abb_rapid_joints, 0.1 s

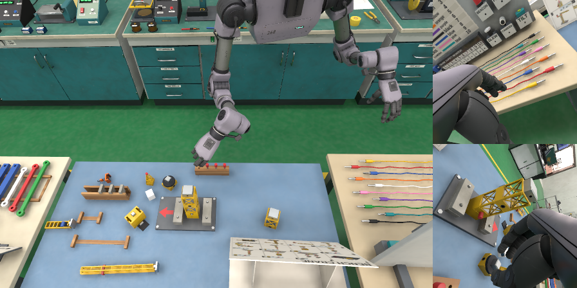R joints -1 11 107 -31 -91 26, 391 -452 896, -31 -37 -88, 78 -63 -1, 25, tips 15 27 124, 22 67 125, 5 68 125, -11 40 65, -27 38 60. L joints -11 28 138 19 -87 20, 396 330 969, 0 0 -100, -100 0 0, 96, tips 15 12 123, 26 -105 124, 5 -106 125, -16 -106 122, -40 -102 103. Torso joints 494. Base. Camera 1028 -508 1802, -61 12 -79, 24 97 -4
T_ROB_R: MoveAbsJ [-0.9,11.4,106.8,-31.4,-90.8,25.8], vmax, fine, tool0;
T_ROB_R: g_MoveTo 25.4;
T_ROB_R: Set_thumb [15.2,26.9,124.2];
T_ROB_R: Set_index [22.3,67.0,125.3];
T_ROB_R: Set_middle [5.0,67.5,125.3];
T_ROB_R: Set_ring [-11.3,40.0,65.4];
T_ROB_R: Set_little [-27.1,37.9,59.6];
T_ROB_L: MoveAbsJ [-10.6,27.8,137.8,18.5,-86.7,20.1], vmax, fine, tool0;
T_ROB_L: g_MoveTo 96.0;
T_ROB_L: Set_thumb [15.1,12.0,123.1];
T_ROB_L: Set_index [25.9,-105.5,124.4];
T_ROB_L: Set_middle [5.0,-106.2,125.3];
T_ROB_L: Set_ring [-16.1,-106.3,121.7];
T_ROB_L: Set_little [-39.7,-102.1,103.2];
Set_torso [494.3];
Set_base [0.0,0.0,0.0];

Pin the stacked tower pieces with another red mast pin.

T_ROB_R: MoveAbsJ [-2.9,5.5,101.2,-42.6,-89.2,29.0], vmax, fine, tool0;
T_ROB_R: g_MoveTo 26.0;
T_ROB_R: Set_thumb [15.2,26.4,124.2];
T_ROB_R: Set_index [22.2,67.6,125.3];
T_ROB_R: Set_middle [5.0,67.9,125.4];
T_ROB_R: Set_ring [-11.3,39.9,65.8];
T_ROB_R: Set_little [-26.9,38.0,59.8];
T_ROB_L: MoveAbsJ [-10.6,27.7,137.7,18.6,-86.7,20.1], vmax, fine, tool0;
T_ROB_L: Set_thumb [15.0,12.0,123.1];
Set_base [0.0,-0.1,0.0];
